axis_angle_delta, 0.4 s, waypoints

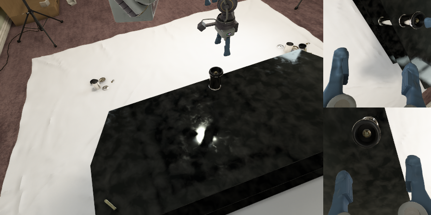R 346 -183 634, 0 0 -100, -35 94 0, 72. L 304 31 719, 17 -37 -91, -38 -88 28, 72. Base. Camera 258 -907 1145, -17 62 -77, 98 12 -12

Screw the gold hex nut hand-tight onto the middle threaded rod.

done
